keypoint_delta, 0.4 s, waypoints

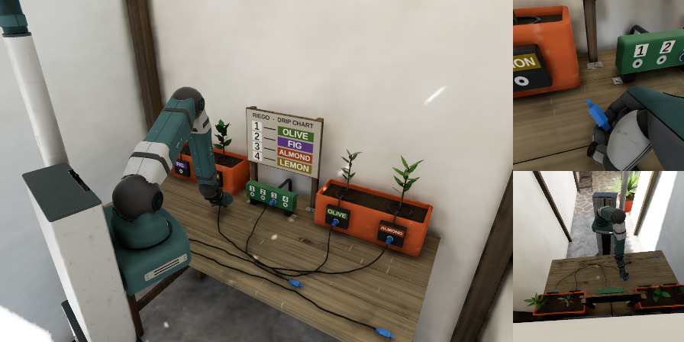R -181 822 1263, -44 77 46, 87 24 42, 0, tips 17 41 105, 19 50 107, 6 45 63. Base. Camera 847, -1 46 89, 100 1 0

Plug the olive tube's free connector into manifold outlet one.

R469518506510509493507503500t504520486i505481484m500500500 B500500500
